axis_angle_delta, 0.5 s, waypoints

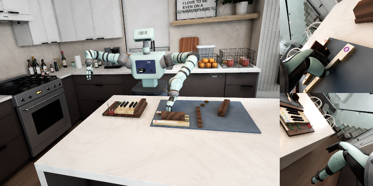R 408 -391 1121, 0 0 -100, 97 25 0, 81, tips 13 -10 103, 20 89 104, 5 90 105. L 625 293 935, 0 0 -100, -99 15 0, 8, tips 13 -30 104, 20 -50 105, 5 -50 105. Base. Camera 1664 453 1450, -90 -30 -33, -29 95 -8

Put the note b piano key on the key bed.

right position: 0.0 0.0 0.0; thumb: 0.0 0.0 -0.1; index: 0.0 0.0 0.0; middle: 0.0 0.0 0.0
left position: 0.1 -0.1 0.8; gripper: 0.0; thumb: 0.1 -0.9 -0.3; index: -0.1 0.4 -0.1; middle: 0.0 0.4 -0.2
base: 0.0 0.0 0.0
